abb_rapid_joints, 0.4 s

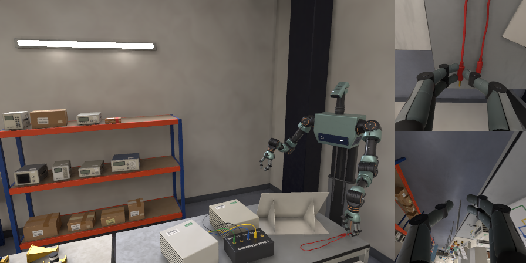R joints 2 32 118 23 -95 -78, 492 -371 231, 38 -12 -92, 2 99 -12, 25, tips 0 -22 146, 12 20 147, -12 20 147. L joints 35 12 45 10 -81 63, 579 359 49, 0 0 -100, -32 -95 0, 6, tips 0 13 144, 12 -10 146, -12 -11 146. Torso joints 916. Base. Camera 2036 884 939, -56 -81 -19, -82 57 -2
T_ROB_R: MoveAbsJ [2.0,31.7,117.8,22.7,-94.9,-77.8], vmax, fine, tool0;
T_ROB_R: g_MoveTo 24.5;
T_ROB_R: Set_thumb [0.0,-21.7,145.9];
T_ROB_R: Set_index [11.5,19.9,146.6];
T_ROB_R: Set_middle [-11.5,20.0,146.5];
T_ROB_L: MoveAbsJ [34.8,12.3,45.2,10.1,-80.5,62.9], vmax, fine, tool0;
T_ROB_L: g_MoveTo 5.7;
T_ROB_L: Set_thumb [0.0,12.5,144.3];
T_ROB_L: Set_index [11.5,-9.9,146.0];
T_ROB_L: Set_middle [-11.5,-10.6,145.8];
Set_torso [915.8];
Set_base [0.0,0.0,0.0];

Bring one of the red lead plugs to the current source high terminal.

T_ROB_R: g_MoveTo 25.0;
T_ROB_R: Set_thumb [0.0,-21.5,145.9];
T_ROB_R: Set_index [11.5,19.9,146.7];
T_ROB_R: Set_middle [-11.5,20.3,146.6];
T_ROB_L: MoveAbsJ [31.1,13.3,60.3,10.4,-89.4,57.3], vmax, fine, tool0;
T_ROB_L: g_MoveTo 0.0;
T_ROB_L: Set_thumb [0.0,-10.4,132.2];
T_ROB_L: Set_index [11.5,9.6,136.2];
T_ROB_L: Set_middle [-11.5,7.1,137.2];
